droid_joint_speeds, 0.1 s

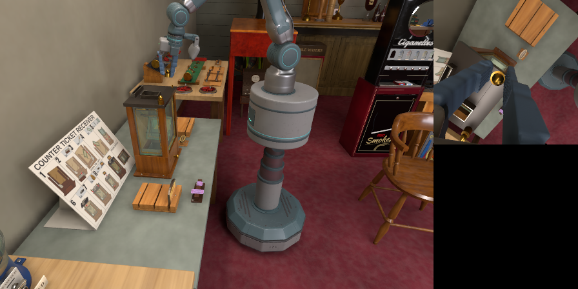R joints -14 20 107 -14 44 -77, 567 92 402, 20 -12 -97, -96 -20 -18, 23. Torso joints 243. Base. Camera 432 1265 743, -6 -85 -52, -100 6 2

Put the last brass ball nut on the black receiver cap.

[-0.32, -0.23, 0.33, -0.50, -0.22, -1.03, 1.00, 0.000, 0.000, 0.000, 0.00]
